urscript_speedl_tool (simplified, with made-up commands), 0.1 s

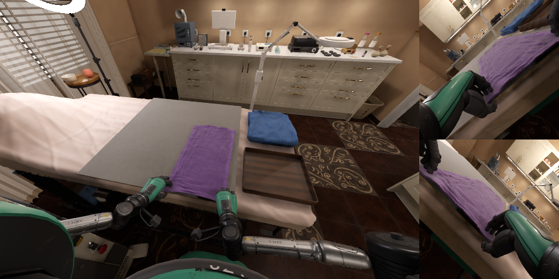R 44 609 243, 3 93 36, -5 -36 93, 26, tips 15 27 124, 22 68 125, 4 68 126, -13 68 121, -28 70 109. L -199 610 297, 13 93 34, -34 37 -87, 26, tips 15 -27 125, 21 -67 125, 4 -68 125, -12 -68 122, -28 -70 109. Base. Head 10 42. Camera 1402, 0 70 72, 100 1 0

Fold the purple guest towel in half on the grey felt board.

right: speedl(in_tool([0.006, -0.019, -0.008, 0.00, 0.00, 0.00]), a=5)
right: rq_move(188)
right: set_thumb([0.000, 0.000, 0.000])
right: set_index([0.000, 0.000, 0.000])
right: set_middle([0.000, 0.000, 0.000])
right: set_ring([0.000, 0.000, 0.000])
right: set_little([0.000, 0.000, 0.000])
left: speedl(in_tool([0.002, 0.011, -0.009, 0.00, 0.00, 0.00]), a=5)
left: rq_move(188)
left: set_thumb([0.000, 0.000, 0.000])
left: set_index([0.000, 0.000, 0.000])
left: set_middle([0.000, 0.000, 0.000])
left: set_ring([0.000, 0.000, 0.000])
left: set_little([0.000, 0.000, 0.000])
set_base([0.000, 0.000, 0.00])
set_head([0.00, 0.00])
